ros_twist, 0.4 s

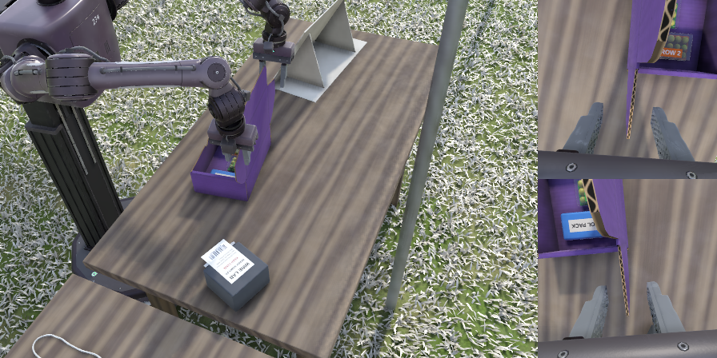R 594 -174 219, -4 18 -98, 100 0 -4, 40. L 593 156 218, -3 -17 -99, -100 0 3, 49. Base. Camera 988 -1054 1156, -23 64 -73, 96 28 -6

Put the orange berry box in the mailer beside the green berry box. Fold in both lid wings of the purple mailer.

right_twist: {linear: {x: -0.001, y: 0.001, z: -0.010}, angular: {x: 0.00, y: 0.00, z: 0.00}}
right_gripper: {position: 0.025}
left_twist: {linear: {x: 0.000, y: -0.001, z: -0.010}, angular: {x: 0.00, y: 0.00, z: 0.00}}
left_gripper: {position: 0.023}
cmd_vel: {linear: {x: 0.000, y: 0.000}, angular: {z: 0.000}}
